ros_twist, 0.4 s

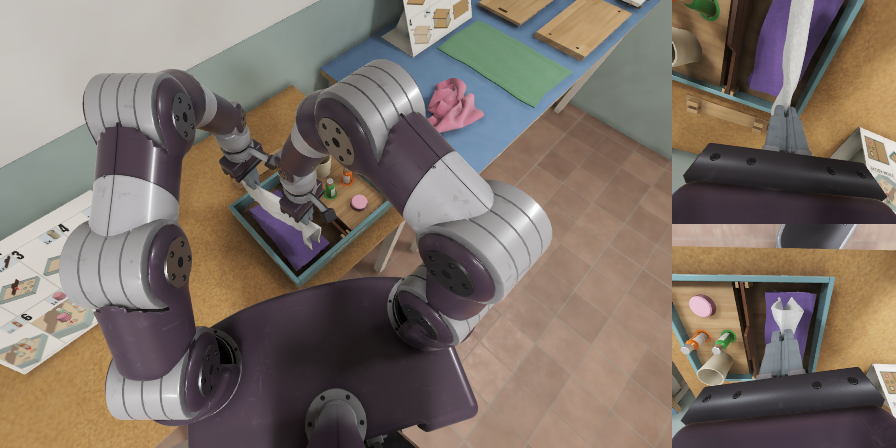R 362 -30 201, 1 1 -100, -64 77 1, 4. L 497 81 204, 0 0 -100, -64 77 0, 4. Base. Camera 3 -15 880, 43 -11 -90, -25 -97 0

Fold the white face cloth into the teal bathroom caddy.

right_twist: {linear: {x: 0.046, y: -0.073, z: -0.003}, angular: {x: -0.01, y: -0.01, z: -0.43}}
right_gripper: {position: 0.004}
left_twist: {linear: {x: 0.085, y: -0.135, z: 0.001}, angular: {x: 0.00, y: 0.00, z: -0.41}}
left_gripper: {position: 0.002}
cmd_vel: {linear: {x: 0.000, y: 0.000}, angular: {z: 0.000}}
